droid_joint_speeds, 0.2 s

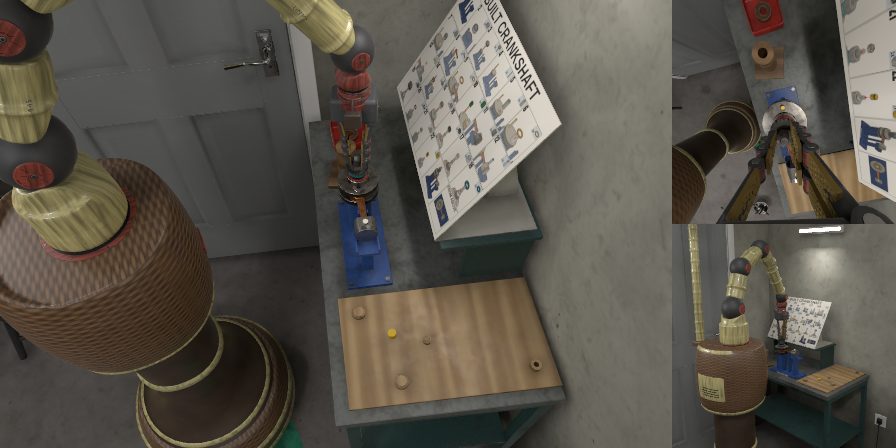R joints 0 20 33 92 1 36 118, 587 -2 263, -1 0 -100, 88 -48 -1, 22. Torso joints 375. Base. Camera 302 -709 1096, 17 55 -82, 92 -39 -7

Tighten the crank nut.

[-0.01, -0.02, 0.01, 0.01, -0.04, -0.03, 1.10, 0.91, 0.000, 0.000, 0.000, 0.00]
